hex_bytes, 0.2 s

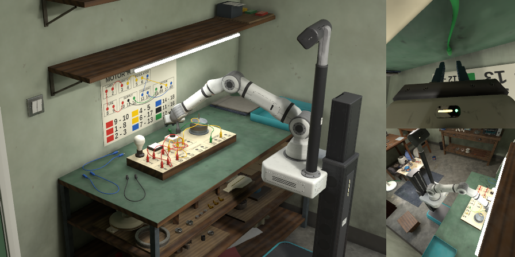R -123 1288 2997, -27 64 72, -93 1 -36, 29. Base. Camera 1337, 0 40 92, 100 -1 0

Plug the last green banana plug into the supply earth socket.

8368068207F77FC80BBD9800800800
